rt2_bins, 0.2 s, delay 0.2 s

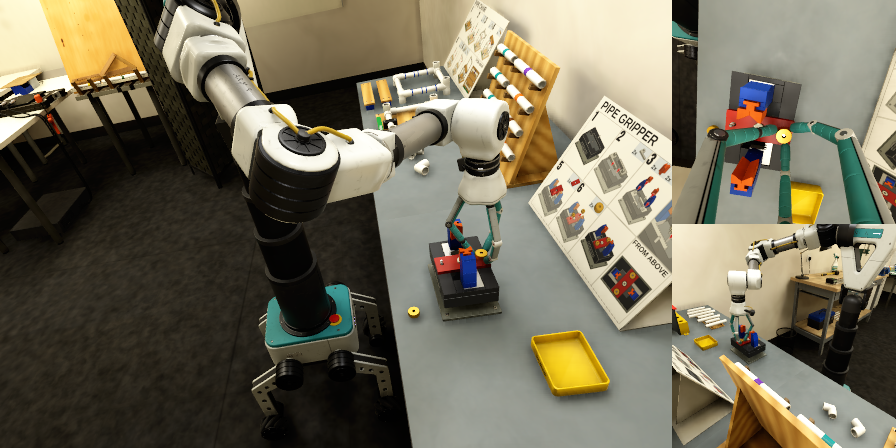R 472 -345 97, 0 0 -100, 93 -37 0, 25, tips 0 -18 199, 17 7 199, -15 11 199. Base. Camera 251 -1018 740, -7 80 -59, 98 -6 -19

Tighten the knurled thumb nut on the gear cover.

0 128 128 128 128 128 173 216 128 127 128 128 129 128 127 128 128 128 128 128
